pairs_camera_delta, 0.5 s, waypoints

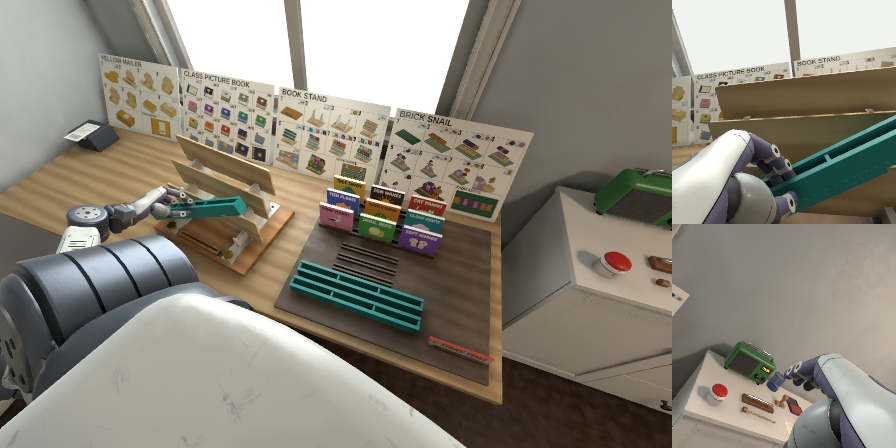R 594 191 325, 32 18 93, 50 -86 0, 96, tips 15 -12 123, 21 106 124, 4 106 125, -13 107 122, -28 104 102. L -430 -40 791, 56 30 77, -4 94 -33, 7, tips 15 -40 123, 24 -62 125, 6 -62 124, -10 -42 56, -22 -42 51. Base. Head 37 52. Camera 752, 0 -61 -79

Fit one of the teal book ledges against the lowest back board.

R: position x=+0 y=+0 z=+0 rotation rx=-0.1 ry=+0.0 rz=-0.1 thumb thumb_x=+0 thumb_y=+0 thumb_z=+0 index index_x=+0 index_y=+0 index_z=+0 middle middle_x=+0 middle_y=+0 middle_z=+0 ring ring_x=+0 ring_y=+0 ring_z=+0 little little_x=+0 little_y=+0 little_z=+0 | L: position x=-1 y=-1 z=-2 rotation rx=+0.1 ry=+0.0 rz=+0.0 grip=-7 thumb thumb_x=+2 thumb_y=-18 thumb_z=-8 index index_x=-2 index_y=+10 index_z=-4 middle middle_x=+0 middle_y=+8 middle_z=-4 ring ring_x=+0 ring_y=+0 ring_z=+0 little little_x=+1 little_y=+1 little_z=+1 | base forward=+0 left=+0 turn_left=+0.0
